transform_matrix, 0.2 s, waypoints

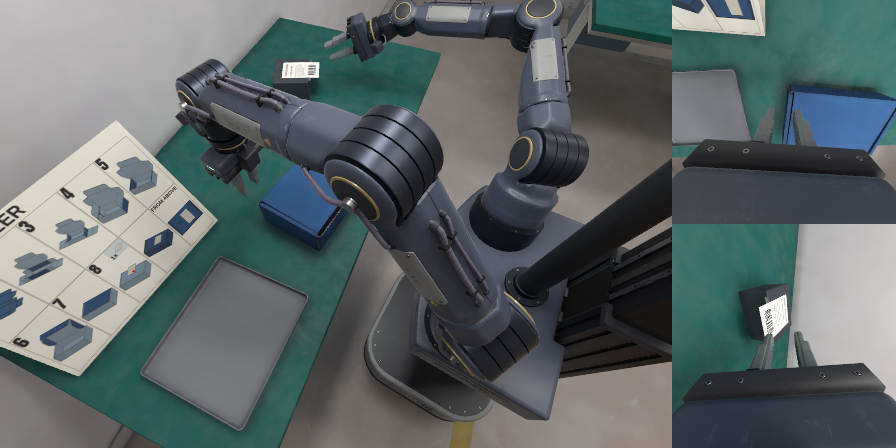R 687 -379 138, 81 42 -42, 36 21 91, 30. L 570 148 176, -1 0 -100, -2 -100 0, 26. Base. Camera 201 404 711, 26 -43 -87, -86 -51 -1
right matrix: -0.466 0.364 0.806 0.687 0.884 0.214 0.415 -0.379 -0.021 0.907 -0.422 0.138; gripper: 0.030
left matrix: 1.000 -0.024 -0.006 0.570 -0.024 -1.000 -0.004 0.148 -0.006 0.004 -1.000 0.176; gripper: 0.026
base: 0.000 0.000 0.000

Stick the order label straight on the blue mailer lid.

right matrix: -0.466 0.364 0.806 0.692 0.884 0.214 0.415 -0.376 -0.021 0.907 -0.422 0.123
left matrix: 1.000 -0.024 -0.006 0.570 -0.024 -1.000 -0.005 0.149 -0.006 0.005 -1.000 0.176
